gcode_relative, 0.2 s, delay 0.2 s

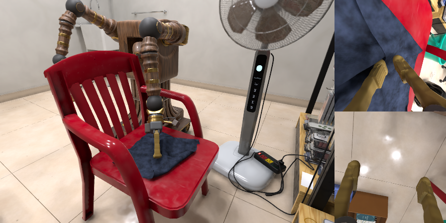R 475 -239 452, 0 0 -100, 0 100 0, 100. L 542 454 384, 52 42 -74, 58 47 67, 13. Camera 987 797 826, -75 -50 -42, -56 83 0

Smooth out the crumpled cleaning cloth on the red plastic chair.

T2 G91 G1 X0.0 Y0.4 Z0.2 A0.0 B0.0 C0.0 S1.8
